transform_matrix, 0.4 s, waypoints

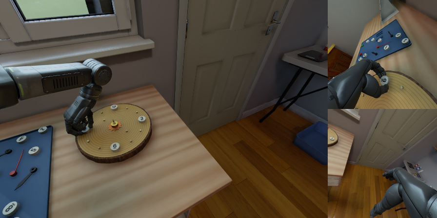R 300 -380 361, 1 0 -100, 100 0 1, 96, tips 15 -12 123, 21 106 124, 4 106 125, -13 107 122, -28 104 102. L 543 323 49, 0 0 -100, 74 -67 0, 24, tips 15 -28 124, 24 -67 125, 7 -67 125, -10 -43 56, -22 -42 51. Base. Head 3 29. Camera 186 3 464, 75 5 -65, 5 -100 -1
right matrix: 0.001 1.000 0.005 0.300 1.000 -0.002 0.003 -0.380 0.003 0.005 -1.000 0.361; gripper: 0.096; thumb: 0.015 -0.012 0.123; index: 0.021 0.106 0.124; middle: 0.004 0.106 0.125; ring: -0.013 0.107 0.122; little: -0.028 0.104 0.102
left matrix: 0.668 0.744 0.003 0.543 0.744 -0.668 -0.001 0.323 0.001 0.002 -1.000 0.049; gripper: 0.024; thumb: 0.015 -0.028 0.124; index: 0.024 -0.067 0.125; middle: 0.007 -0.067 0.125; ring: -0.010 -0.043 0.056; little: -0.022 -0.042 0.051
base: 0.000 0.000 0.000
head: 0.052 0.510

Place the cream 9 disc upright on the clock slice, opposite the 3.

right matrix: 0.001 1.000 0.005 0.300 1.000 -0.002 0.003 -0.379 0.003 0.005 -1.000 0.361
left matrix: 0.668 0.744 0.003 0.544 0.744 -0.668 -0.001 0.322 0.001 0.003 -1.000 0.054; gripper: 0.029; thumb: 0.015 -0.024 0.125; index: 0.024 -0.069 0.125; middle: 0.007 -0.069 0.126; ring: -0.011 -0.043 0.056; little: -0.021 -0.041 0.051
head: 0.053 0.509
